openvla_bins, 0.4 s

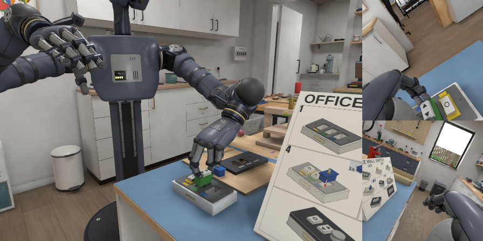R -173 -81 421, 51 86 7, 54 -26 -80, 96, tips 15 -12 123, 21 106 124, 4 106 125, -13 107 122, -28 104 102. L 57 120 547, -12 96 26, 77 -8 64, 27, tips 15 -24 124, 23 -67 125, 6 -67 125, -10 -43 56, -22 -42 51. Base. Camera 315, -2 -97 -23

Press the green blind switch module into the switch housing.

128 128 128 128 128 128 255 128 128 128 128 128 128 128 128 128 128 128 128 128 128 128 129 131 128 128 128 128 33 128 128 128 128 128 128 128 128 128 128 128 128 128 128 128 128 128 128
